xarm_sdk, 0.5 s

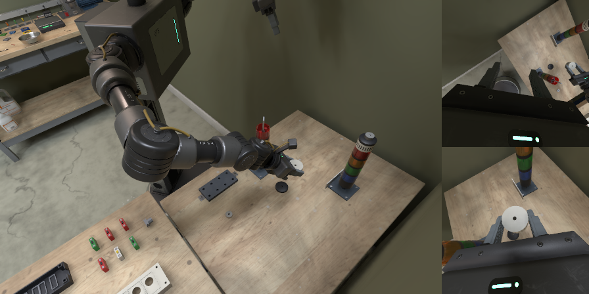R 643 -259 178, 59 43 -68, 59 -80 1, 49. L 507 110 483, 38 6 -92, 17 -99 1, 62. Base. Camera 599 -815 862, -24 63 -73, 96 27 -8
right.set_servo_cartesian([643.4, -258.9, 177.7, 179.5, -47.4, 36.8])
right.set_gripper_position(375)
left.set_servo_cartesian([507.0, 110.4, 482.9, 179.7, -22.8, 9.8])
left.set_gripper_position(479)
base.move(0.0, 0.0, 0.0)

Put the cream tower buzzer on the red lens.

right.set_servo_cartesian([547.8, -239.1, 266.4, 179.7, -47.4, 47.7])
right.set_gripper_position(330)
left.set_servo_cartesian([507.2, 111.0, 483.0, 179.7, -22.8, 9.8])
